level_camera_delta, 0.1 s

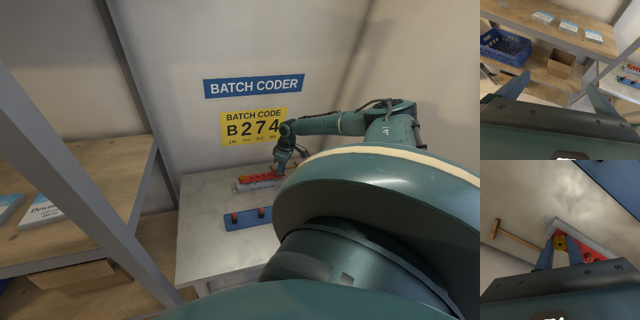R 182 520 570, 0 100 -1, -53 -1 -85, 25. L -436 244 -200, -30 49 81, 93 -2 36, 110. Base. Head -49 39. Camera 595, 0 63 78, 100 0 0

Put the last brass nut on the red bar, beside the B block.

R500502499500501500493 L500500500 B500500500 E500500
